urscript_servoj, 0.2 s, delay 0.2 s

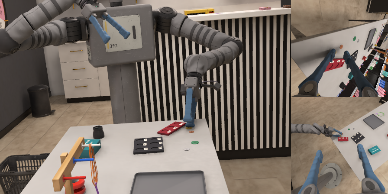R joints 85 49 -48 139 -127 106 10, 421 -95 345, 49 47 -73, 70 -72 1, 124. L joints 58 44 -75 106 59 -57 -42, 626 102 30, 58 -41 -70, 58 -40 71, 30. Camera 1830 -379 476, -93 25 -26, 28 96 -8
servoj([1.4804, 0.8587, -0.8339, 2.4222, -2.2195, 1.8430, 0.1785]) # right
rq_move(0) # right
servoj([1.0161, 0.7668, -1.3014, 1.8515, 1.0244, -0.9951, -0.7281]) # left
rq_move(194) # left

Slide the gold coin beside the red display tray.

servoj([1.4816, 0.8584, -0.8351, 2.4219, -2.2202, 1.8442, 0.1785]) # right
servoj([1.0355, 0.7748, -1.3001, 1.8572, 1.0592, -1.0124, -0.7344]) # left
rq_move(193) # left
